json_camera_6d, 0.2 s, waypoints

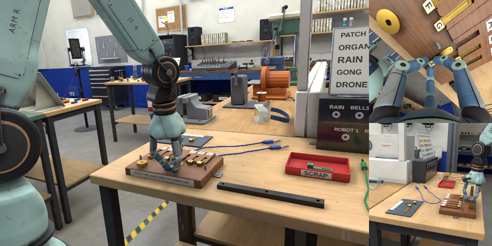R -34 114 727, 10 94 31, 99 -8 -8, 12, tips 0 -12 146, 13 7 146, -13 8 147. Base. Camera 332, -6 -97 -25
{"arm": {"position": [-0.034, 0.114, 0.727], "rotation": [0.045, -0.320, 0.946, 0.994, -0.082, -0.075], "gripper": 0.012, "thumb": [0.000, -0.012, 0.146], "index": [0.013, 0.007, 0.146], "middle": [-0.013, 0.008, 0.147]}, "base": [0.000, 0.000, 0.000]}

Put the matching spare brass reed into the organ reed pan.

{"arm": {"position": [-0.031, 0.113, 0.732], "rotation": [0.045, -0.320, 0.946, 0.994, -0.081, -0.074], "gripper": 0.000, "thumb": [0.000, -0.005, 0.143], "index": [0.002, 0.003, 0.141], "middle": [-0.001, 0.001, 0.140]}, "base": [0.000, 0.000, 0.000]}
